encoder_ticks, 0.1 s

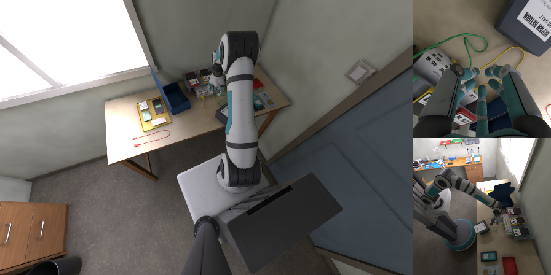R joints 22 45 84 1 49 -106, 639 -233 973, 3 0 -100, 11 99 0, 28, tips 0 -22 147, 21 -7 147, 13 17 146, -13 18 146, -21 -7 147. Torso joints 766. Base. Camera 0 157 1692, 41 -21 -89, -44 -90 0
2300,2564,3007,2055,2602,838,28,0,-22,147,21,-7,147,13,17,146,-13,18,146,-21,-7,147,766,0,0,2048

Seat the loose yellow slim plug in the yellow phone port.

2299,2563,3015,2054,2588,845,28,0,-22,147,21,-7,147,13,18,147,-13,17,147,-21,-7,147,766,0,0,2048
